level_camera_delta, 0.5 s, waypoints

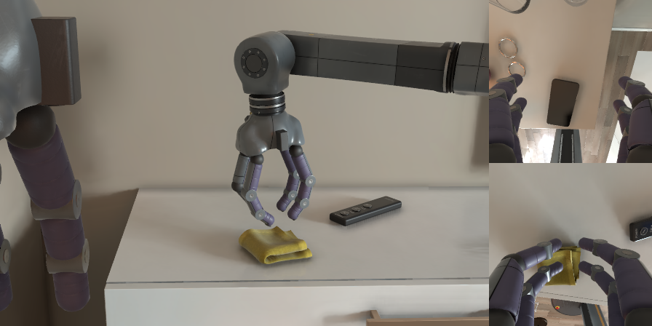R 59 385 984, 10 99 4, 92 -11 39, 26, tips 22 -23 176, 22 23 176, -22 23 176, -22 -23 176. L -114 168 220, 0 100 0, -5 0 100, 151, tips 22 88 176, 22 -88 176, -22 -88 176, -22 88 176. Camera 444, 0 29 96, 100 -1 0

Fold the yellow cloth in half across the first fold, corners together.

R495523500501500497496t500501500i500498500m500498500r500502500 L500500500
